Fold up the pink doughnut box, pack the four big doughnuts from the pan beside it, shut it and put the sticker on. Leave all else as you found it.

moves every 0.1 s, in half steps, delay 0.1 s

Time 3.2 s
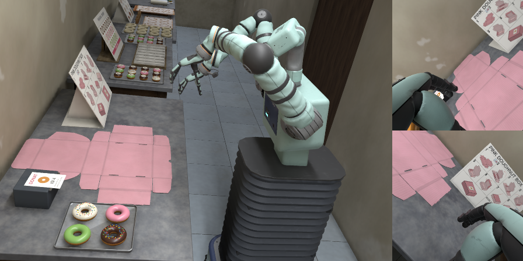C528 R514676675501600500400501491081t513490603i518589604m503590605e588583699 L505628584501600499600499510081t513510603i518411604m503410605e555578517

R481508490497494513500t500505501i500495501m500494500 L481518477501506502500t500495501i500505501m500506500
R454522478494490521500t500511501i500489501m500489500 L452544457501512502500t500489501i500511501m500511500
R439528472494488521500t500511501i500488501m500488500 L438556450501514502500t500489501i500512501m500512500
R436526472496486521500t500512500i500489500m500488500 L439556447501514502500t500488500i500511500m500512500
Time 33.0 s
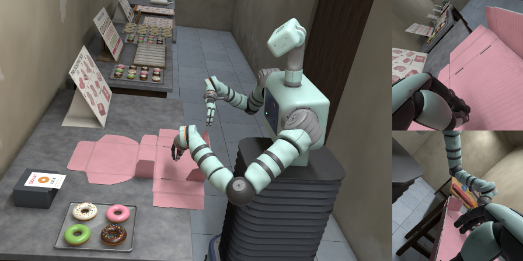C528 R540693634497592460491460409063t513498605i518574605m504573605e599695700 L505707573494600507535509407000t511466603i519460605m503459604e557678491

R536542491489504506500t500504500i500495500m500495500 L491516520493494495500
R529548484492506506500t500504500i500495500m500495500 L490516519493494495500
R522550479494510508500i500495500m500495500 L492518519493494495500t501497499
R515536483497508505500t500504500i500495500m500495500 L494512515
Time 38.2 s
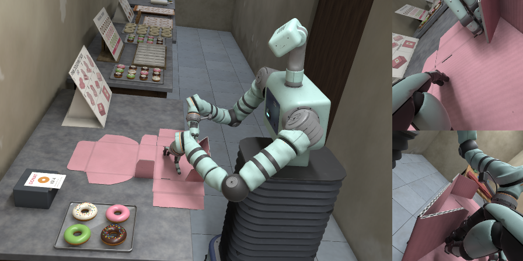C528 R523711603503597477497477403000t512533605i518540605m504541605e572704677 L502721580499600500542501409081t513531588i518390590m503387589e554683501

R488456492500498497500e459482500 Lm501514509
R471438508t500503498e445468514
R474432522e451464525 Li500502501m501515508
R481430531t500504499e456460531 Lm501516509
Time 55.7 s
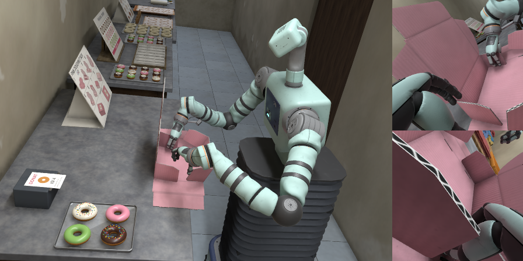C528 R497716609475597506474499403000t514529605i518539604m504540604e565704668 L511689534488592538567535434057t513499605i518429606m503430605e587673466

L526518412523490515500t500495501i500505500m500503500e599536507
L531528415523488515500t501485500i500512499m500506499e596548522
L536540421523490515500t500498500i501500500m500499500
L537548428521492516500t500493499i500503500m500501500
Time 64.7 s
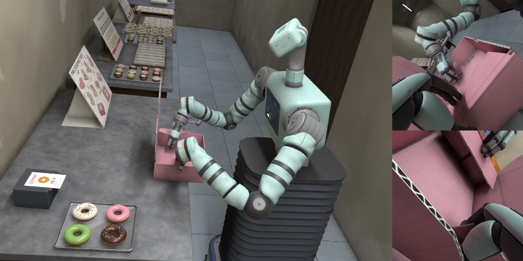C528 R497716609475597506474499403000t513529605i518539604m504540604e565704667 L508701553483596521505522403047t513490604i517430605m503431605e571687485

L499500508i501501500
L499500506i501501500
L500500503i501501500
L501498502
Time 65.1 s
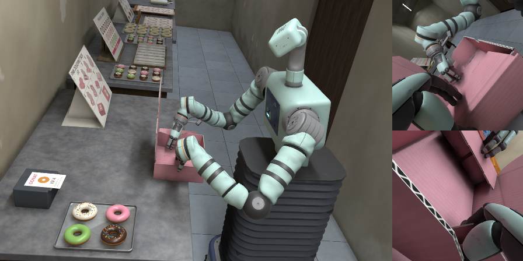C528 R497716609475597506474500403000t513529605i518539604m504540604e565704667 L508700554483596520505522402046t513490604i518431605m503431605e571687486

hold
hold
L500500500
hold
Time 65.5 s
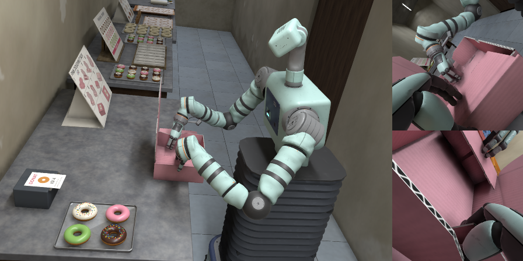C528 R497716609475597506474499403000t513529605i518539604m504540604e565704667 L508700554483596520505521402046t513490604i518431605m503431605e571686485

Li501502500
L500502503
L500504503
L500506500i500502500
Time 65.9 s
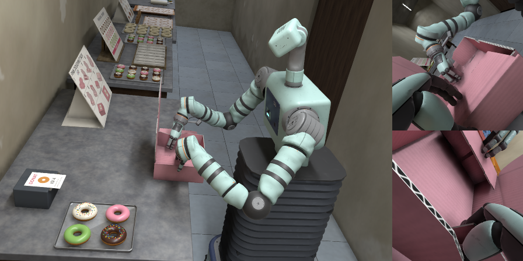C528 R497716609475597506474499403000t513529605i518539604m504540604e565704667 L508700554483596520505522402046t513490604i518431605m503431605e571686486

L500508500
hold
hold
hold
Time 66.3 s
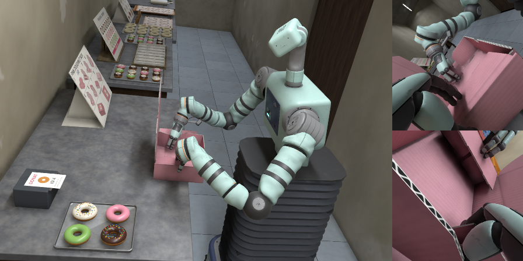C528 R497716609475597506474499403000t513529605i518539604m504540604e565704667 L508701554483596521505522403047t513490604i518431605m503431605e571687486

L494514505489500496500t500495500i500506500m500505500
L486526509481502492500i500505500
L485530510478502492500t500495500i499500500m501500500
L485528507478500492500t500496500i500498500m500498500
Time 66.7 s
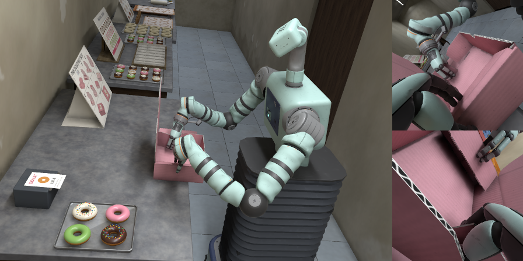C528 R497716609475597506474499403000t513529605i518539604m504540604e565704667 L507704555487598513504514401040t513486604i518434605m503434605e568685487

L490522503484500493500t500496500m500498500
L496518498489500493500t500496500
L499516496492500494500t500496500
L501516494495500494500t500496500
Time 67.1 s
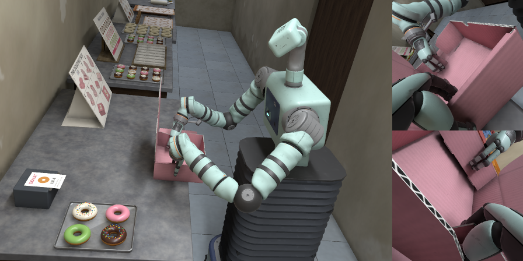C528 R497716609475597506474499403000t513529605i518539604m504540604e565704667 L505709555492600502505503400038t513482604i518431605m503431605e563683489

L499514496
L499510496499500498500t500497500
L499508496t500497500
L499506496t500497500e504508505
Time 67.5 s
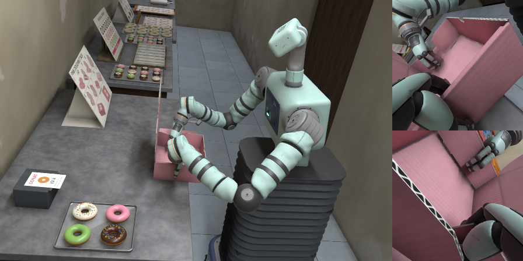C528 R497716609475597506474499403000t513529605i518539604m504540604e565704667 L505712554495600501504501400035t513478604i518430605m503431605e563683489

L499506496t500497500m500501500
L499508496t500497500m500501500
L501504494m500501500
Lt500498500m500501500
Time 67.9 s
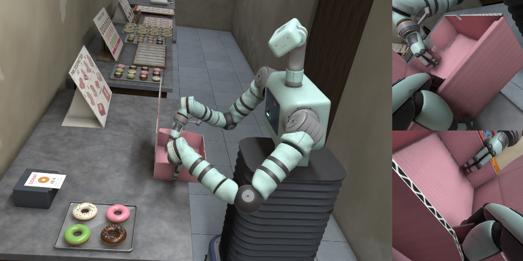C528 R497716609475597506474499403000t513529605i518539604m504540604e565704667 L505714553495600501505501400032t513475604i518430605m503431605e564684490

L499500496t499498500m500501500
L499500496t499497500i500501500m500501500
L501500494i500501500m500501500
Lt500497500i500501500m500501500
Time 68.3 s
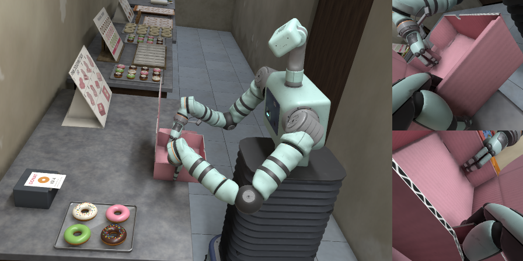C528 R497716609475597506474499403000t513529605i518539604m504540604e565704667 L505714552495600501504501400030t513472604i518429605m503429605e564684489

Lt500497500i500501500m500501500
L500500497t500497500i500501500m500501500
Lt500497500i500501500m500501500
Lt500497500i500501500m500501500
Lt500497500i500501500m500501500
Lt500497500i500501500m500501500
Lt500497500i500501500m500501500
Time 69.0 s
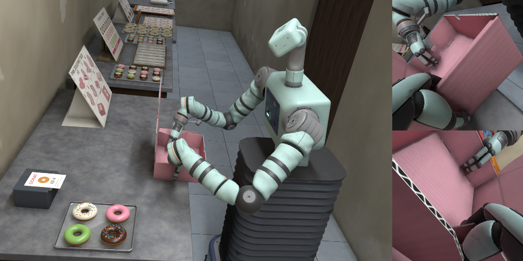C528 R497716609475597506474499403000t513529605i518539604m504540604e565704667 L505714552495600501504501400027t513467604i518427605m503427605e565684489

Lt500499500m500501500
Lt501491496i500509500m500505500
Lt502481490i499516499m500509499
Lt503475485i499521497m500512498
Lt503477487
Li500520497
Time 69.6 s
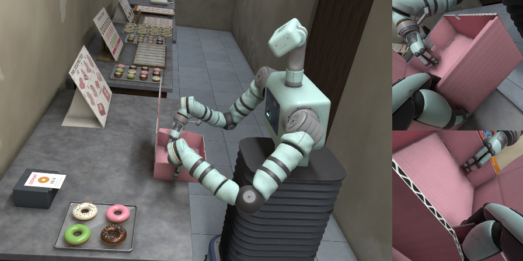C528 R497716609475597506474499403000t513529605i518539604m504540604e565704667 L505714551495600501505501400022t513463603i517428605m503428605e565684489

hold
Li500519498
hold
hold
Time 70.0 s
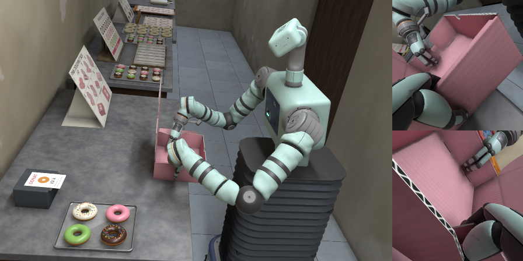C528 R497716609475597506474499403000t513529605i518539604m504540604e565704667 L505714551495600501505501400021t513463603i518429605m503429605e565684489

hold
hold
hold
hold
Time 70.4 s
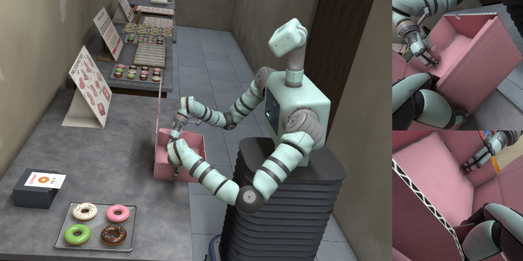C528 R497716609475597506474499403000t513529605i518539604m504540604e565704667 L505714551495600501505501400020t513462603i518431605m503430605e565684489

hold
hold
hold
hold
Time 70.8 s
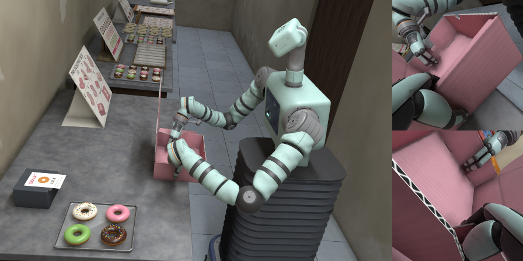C528 R497716609475597506474499403000t513529605i518539604m504540604e565704667 L505714551495600501505501400019t513462603i518431605m503430605e565684489

hold
hold
hold
hold
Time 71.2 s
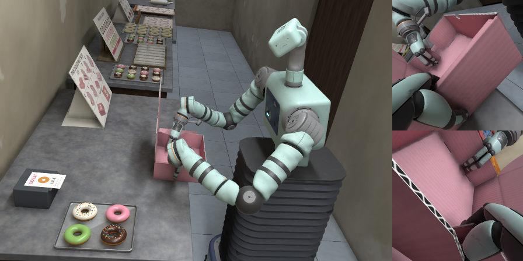C528 R497716609475597506474499403000t513529605i518539604m504540604e565704667 L505714551495600501505501400019t513462603i518431605m503431605e565684489

hold
hold
hold
L500498500
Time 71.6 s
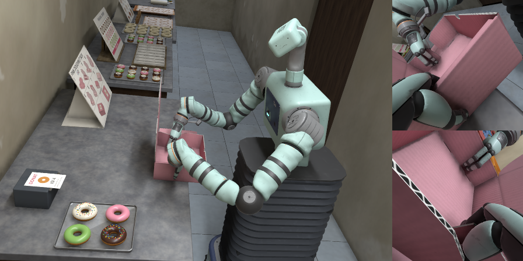C528 R497716609475597506474499403000t513529605i518539604m504540604e565704667 L505714551495600501505501400018t513462603i518431605m503431605e565684489

L502498499
hold
Lt503479489m501507499
hold
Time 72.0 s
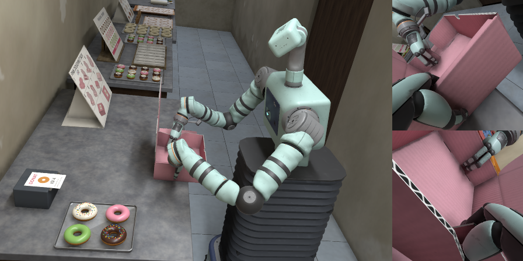C528 R497716609475597506474499403000t513529605i518539604m504540604e565704667 L506714551495600501505501400018t513462603i518431605m503431605e565684488

hold
hold
hold
hold
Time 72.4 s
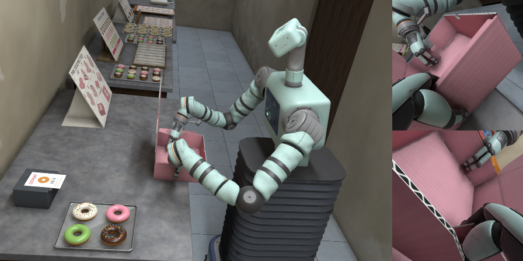C528 R497716609475597506474499403000t513529605i518539604m504540604e565704667 L506714551495600501505501400018t513461603i518431605m504431605e565684488

hold
Lt502481489
hold
hold
L500498500
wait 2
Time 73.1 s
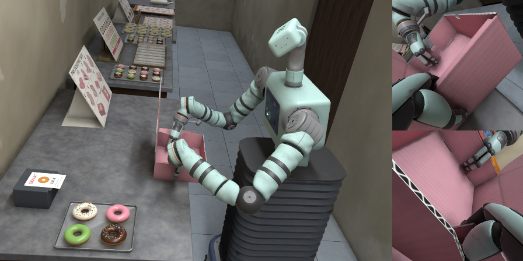C528 R497716609475597506474499403000t513529605i518539604m504540604e565704667 L506714551495600501505501400017t513461603i518432605m504431605e565684488

hold
hold
hold
Lt502480490i500518497m500509498
hold
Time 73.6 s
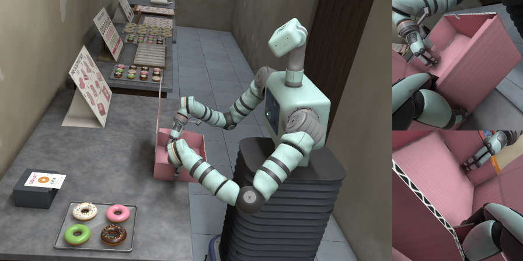C528 R497716609475597506474499403000t513529605i518539604m504540604e565704667 L506714551495600501505501400017t513461603i518432605m504431605e565684488

hold
Lt503479490
L500498500
Lt503478489i499517496m500508499
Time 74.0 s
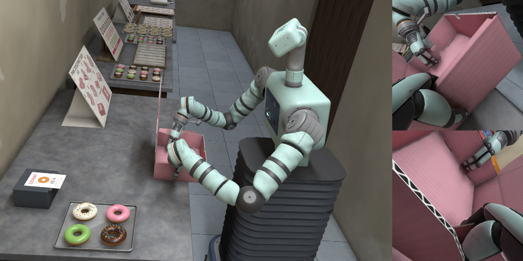C528 R497716609475597506474499403000t513529605i518539604m504540604e565704667 L506714551495600501505501400014t513461603i518434605m503433604e565684488

L500498500
hold
hold
Lt502478489i500517496m500508498
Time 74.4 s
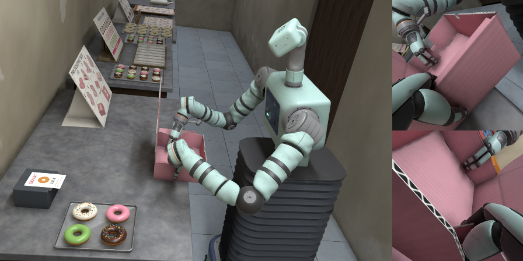C528 R497716609475597506474500403000t513529605i518539604m504540604e565704667 L506714551495600501505501400011t513459603i518436605m503435605e565684488

hold
hold
hold
hold
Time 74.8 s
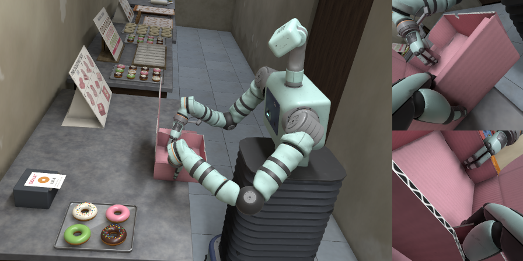C528 R497716609475597506474500403000t513529605i518539604m504540604e565704667 L506714550495600500505501400006t513458603i518439604m503438604e565684488

Lm501504499
hold
Li499512497
Lm500503499
Rt501515495i498493497 Lt502483492i499510498
Rt500506499i499497499m500499500 L501498504t501494497i500504499m500501500
Rt500499500i501500500m500501500 L499500506t500501500i501500500m500499500
R498508504i501501500m500501500 L500506510497500497500t500501500i501499500
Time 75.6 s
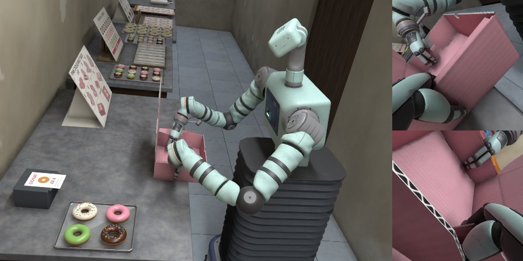C528 R497716609475597506474500403000t512529605i517539605m504540604e565704667 L506714550495600500505501400006t513458603i517440604m504439604e565684488

R498502504t500498500i501502501m500502500 L501512517493500495500t500501500i500498500m500498500
R498476504t500497500i500503501m500503500 L501516520492500494500t500500499i500497500m500497500
R498440504t500495500i500507501m500507500 L501516520494500492500t501503499i500494500m500494500
R501412502t500490499i500517500m500511500e454470507 L503512513496500495500t501515499i500488501m500489501
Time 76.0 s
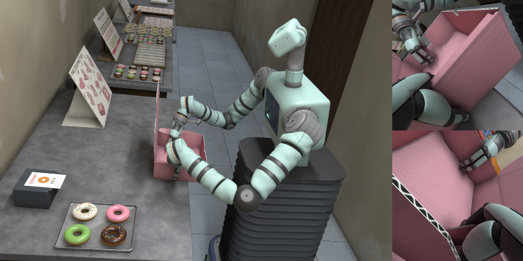C528 R497714609475597506474500403003t512526605i518541605m504542604e564703668 L505716553498600497505497400015t512465605i518438604m504437604e563684490

R502404506498502501500t500487499i500520500m500512500e451464509 Lt501527498i500483501m500484501
R509422534486504499500t500485500i500521499m499520501e485478533 Lt501535497i500472500m500479501
R519450570472504497500t500488500i500516499m499517501e532502552 Lt500528499i500471497m500473498
R526474592465506498500t500494500e568518555 Lt500518500i500461487m500476494
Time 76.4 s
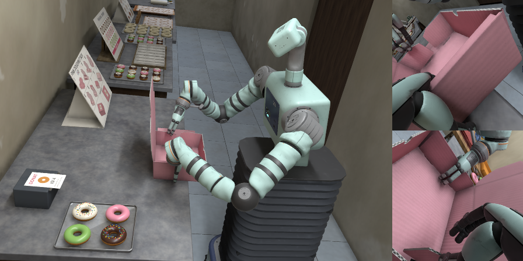C528 R498696612475597502473495404032t512514604i518559605m504557605e557697673 L506716554500600496505496400050t513489604i518431606m504422605e562683491

R531488598463508499500t500499500e588524547 Lt500511500i500467480m500484494
R538500598463508499500t500502500e600526534 Lt500506500i500487492m500486493
R546514597465508498500e609526522 Lt500504499i500502500m500498498
R549526594466510499500e610526508 Lt500502500i500510506m500503502
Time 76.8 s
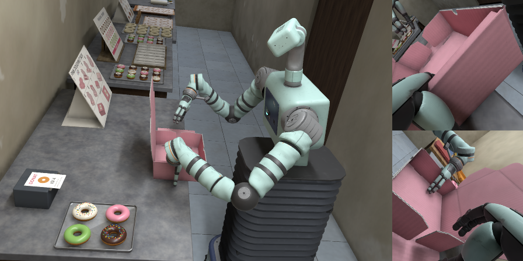C528 R505692632475594477468469410047t512508604i518568605m503569605e575702683 L506717555500600496505496400081t513509604i518392594m504398599e562684491

R551536590464510501500e607522495 Li500507504m500507504
R551548588464510501500e600518483 L503504497i500505502m500507504
R551558582466510499500e588512478 Li500504502m500506503
R551568572466510499500e575510472 Li501502501m500506503
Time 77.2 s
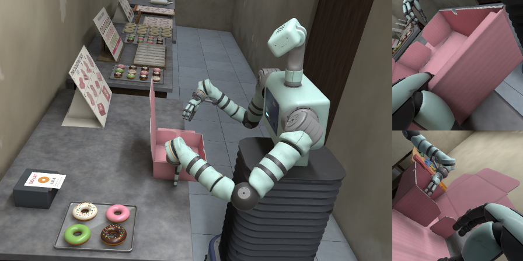C528 R516699652472584454463446425046t512510604i518568605m503569605e598707682 L506717555500600495505495400081t513511603i517406602m503402601e562684491

R549574563466512499500e560508469 Lm500506503
R545582551466512499500e543506467 Li501501500m500507503
R542588538466512499500e529506469 Lm500508502
R537596524466512499500e515510467 Lm500509502
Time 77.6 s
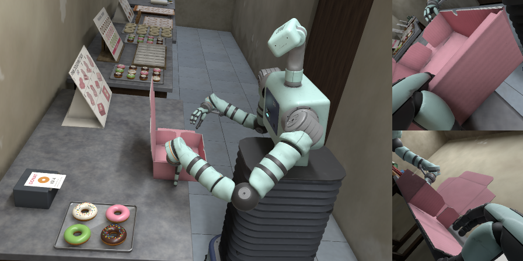C528 R526715665467569435457428445046t512510604i518568605m503569605e612708676 L506717555500600496505496400081t513511603i518408603m503402602e562684491

R532596510469512500500e500510469 Li500498499
R518560500480508501500 Li500497498m501509502
R507518496 Li500497497m501509502
Li500496497
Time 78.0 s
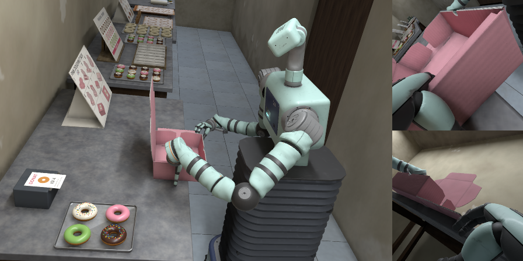C528 R532733668461552424455417467046t512510604i518568605m503569605e613710670 L506717555500600497505497400081t513510603i518411604m503404603e562684491

R502498499 Lm500509503
R499498496 Li500499500m500510503
R487502472500496500500 Li500503503
R474508446498490501500 Li500505503
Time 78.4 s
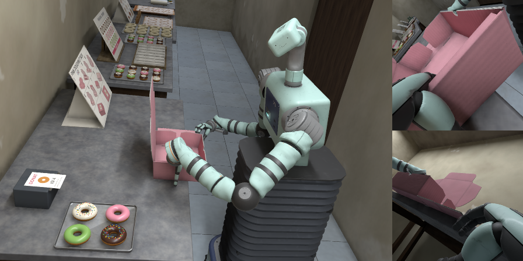C528 R532733668461552424455418466046t512510604i518568605m503569605e613710670 L506717555500600497505497400081t513510603i518407601m503405603e562684491

R468510433497488503500 Li500503502m501510502
R468506433498490504500
R482476453505490503500 Lm501511502
R494442477511488501500 Li500501500
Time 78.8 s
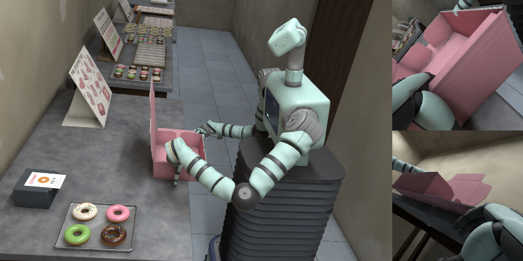C528 R525736655466550420459416465046t512510604i518568605m503569605e607712665 L506717555500600497505497400081t513511603i518410604m504405603e562684491

R500426484513486500500e513492535
R500424484513488503500e510490541
R496424480513486503500e497490534 Lm500507502
R494426474514484504500 Li500497499
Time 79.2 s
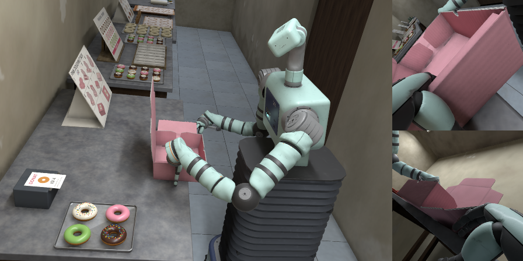C528 R525722650473558423463420453046t512510604i518568605m503568605e609711670 L506716555500600497505497400081t513510603i518413605m504409603e562684491

R492430468514482504500 Lm500505502
R488434463514480504500 Li500496499m499504502
R483438457515478506500m500501500
R481446451518478506500 Lm499503502
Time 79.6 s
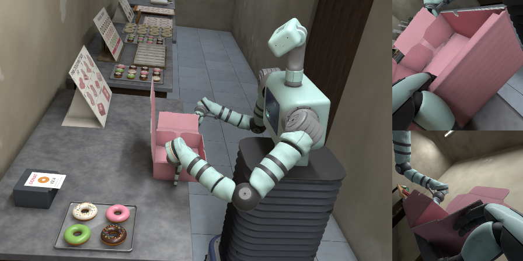C528 R523707644482566427473425439046t512510604i518568605m503568605e604709677 L506716555500600497505497400081t513510603i518411604m504410604e562684491

R476456445519480508500e429492511 Li499500500
R471464439519480508500m500502500e423492501 Li500501500m499502502
R467472437520480509500e419488499
R468476438523482509500e419484496 Lm499501501
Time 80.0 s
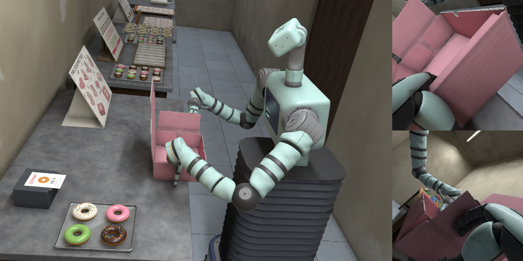C528 R517698632490575435488434426046t512510604i518568605m503568605e589706681 L506716555500600497505497400081t513511603i517410604m504409604e562684491

R470486447526486510500m500502500 Lm499501501
R472498456530490512500i500501501 Lm499500500
R474508462533494512500i499504501
R474516465533496512500i499506501 Lm499499500
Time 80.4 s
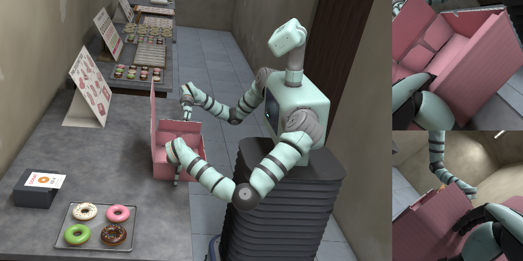C528 R510695621491586451502450413044t512510604i518564605m504569605e573702681 L506716555500600497505497400081t513511603i518411604m503409604e562684491

R473526467535498508500i499508501m500500501 Lm500498500
R477530472535500505500m500499500e462488482 Lm500498501
R487520485524500504500i500504500e477494485 Lm500498501
Lm500498501
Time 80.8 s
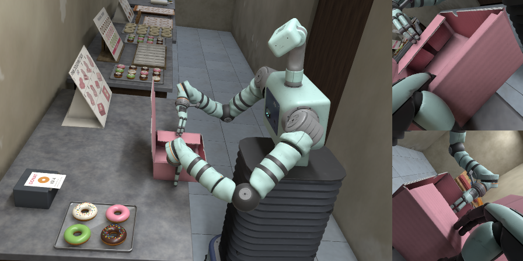C528 R505699615486595473506474404049t512510604i517572606m504570605e562698678 L506716554500600497505497400081t513511603i518411604m504408603e562684491

Ri500498500m500499501
Rm500499501 Lm500498500
R497514500504502499500i501496500 Lm500497500
R497508503
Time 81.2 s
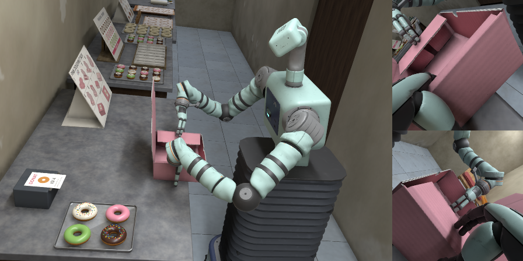C528 R505700615485596476507477403049t512510604i517573605m504569604e561698678 L506716554500600497505497400081t513511603i518411604m503408604e562684491

R498502507i501495501m499499502 Lm500497500
R498500507m499499502
Ri500493500 Lm500497500
R498500504
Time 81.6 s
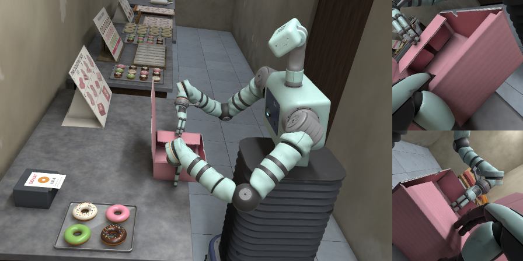C528 R504699615486596477507478403049t512510604i518572606m504570605e561697679 L506716554500600497505497400081t513511603i518411604m504407603e562684491

Ri500493499
R500502503i500494500m500499500
R500500503i499494500 Lm500496500
hold
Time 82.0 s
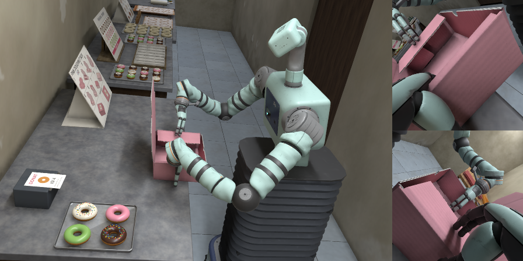C528 R504699615486596478506478403046t512510604i518569605m503568606e560697679 L506716554500600497505497400081t513511603i518411604m504407603e562684491

hold
R503506503m500501499
R503512503 Lm499496500
R500516503
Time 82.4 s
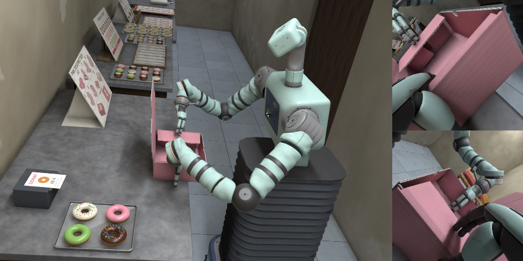C528 R504699615486596478506478403046t512510604i517568605m503568606e560697679 L506716554500600497505497400081t513511603i518411604m504407603e562684491

R500516503i501495500
R500512503
hold
Lm499495500
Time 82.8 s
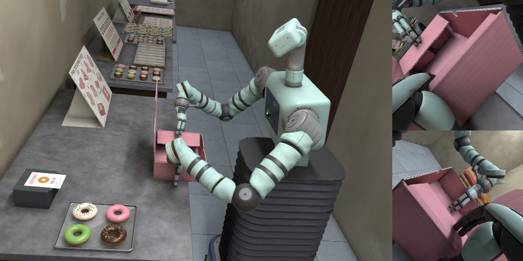C528 R504701615486596477506478403047t512510604i517569605m503569605e561698678 L506716554500600497505497400081t513511603i518411604m503407603e562684491

hold
Rt500502500m500498500 Lt500499500m500499501
R496514498509500498500t500505500m500495500 Lt500493502i500505502m500507502
R490526490517498496500 Lt500490501i500509501m500513501
R487530487522498495500t500505500i500501500m500501500 Lt500488501i500509501m500512501
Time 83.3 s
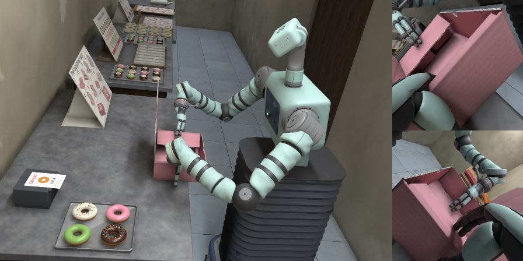C528 R504702615486597480506480402044t512511604i518568605m503567605e561697678 L506716554500600497505497400081t513509604i518412604m503407604e562684491

R487528487522500495500t500504500 Lt500488500i500511500
R492524494518500493500t500504500e483494485 Lt499489500i500514501m500508502
R498520501512500493500t500504500 Lt499489500i500515501m500511502
R501518504508500494500t500504500 Lt500489500i500515501m500515502
